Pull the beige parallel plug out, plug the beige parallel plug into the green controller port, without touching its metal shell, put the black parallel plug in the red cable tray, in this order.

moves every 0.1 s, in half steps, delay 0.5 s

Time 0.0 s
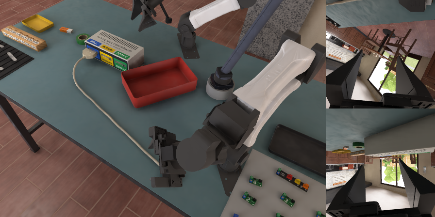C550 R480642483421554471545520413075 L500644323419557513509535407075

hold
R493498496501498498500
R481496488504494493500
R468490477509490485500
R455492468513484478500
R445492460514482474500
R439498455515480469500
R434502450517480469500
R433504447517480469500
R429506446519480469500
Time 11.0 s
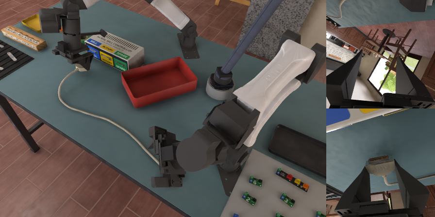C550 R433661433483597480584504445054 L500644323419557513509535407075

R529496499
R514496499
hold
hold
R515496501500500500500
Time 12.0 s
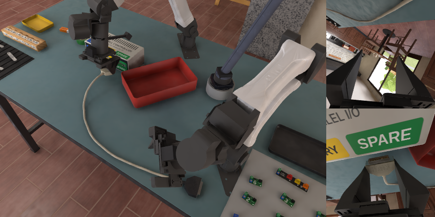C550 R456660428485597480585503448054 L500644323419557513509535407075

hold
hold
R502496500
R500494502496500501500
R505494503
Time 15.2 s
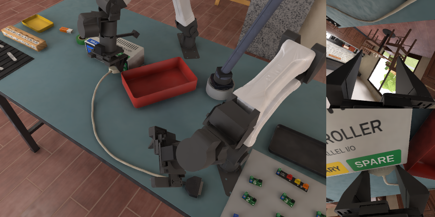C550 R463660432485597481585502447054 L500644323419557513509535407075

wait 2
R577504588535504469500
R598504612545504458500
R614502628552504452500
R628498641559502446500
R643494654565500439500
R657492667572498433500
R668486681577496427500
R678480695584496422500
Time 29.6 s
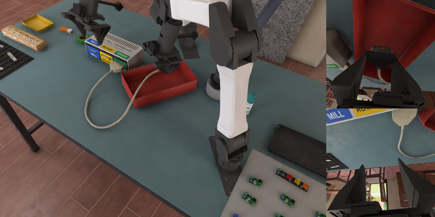C550 R445630434469591472584512447073 L512651423476597500549512413055

L499526504
hold
hold
L500500500500500500500
hold
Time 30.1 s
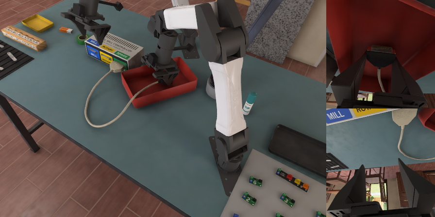C550 R445630434469591472584512447073 L511665422479597488553501415055

hold
hold
L500500500
hold
hold
hold
L500500500500500500513
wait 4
L500490500
L500476500
L499454502
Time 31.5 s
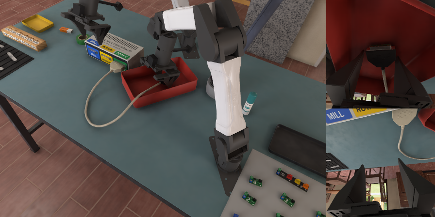C550 R445630434469591472584512447073 L511666422479597487554501416068

L496430501502500501503
L497414497508500506500
L498410490515500511500
L498418484522500513500
L501426481526500512504
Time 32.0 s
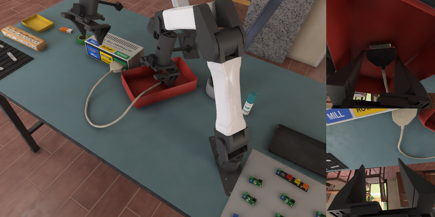C550 R445630434469591472584512447073 L511664422479597487554500416068

L503442479523500511500
L502456483519502510500
L501474489512502507500
hold
hold
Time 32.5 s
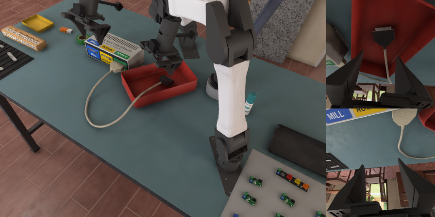C550 R445630434469591472584512447073 L510647421474597495554510417071

hold
hold
hold
hold
hold
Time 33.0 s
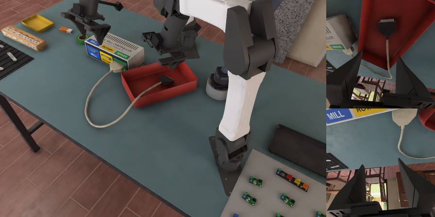C550 R445630434469591472584512447073 L510638418468594508553525419075

hold
hold
hold
hold
hold
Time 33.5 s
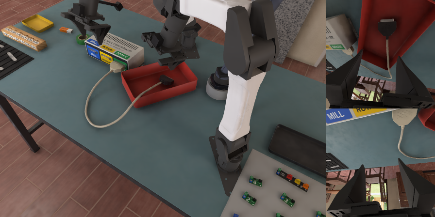C550 R445630434469591472584512447073 L510638418468594508553525419075

hold
hold
hold
hold
hold
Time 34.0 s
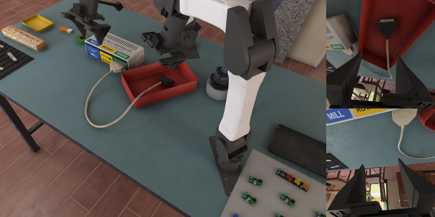C550 R445630434469591472584512447073 L510638418468594508553525419075

done
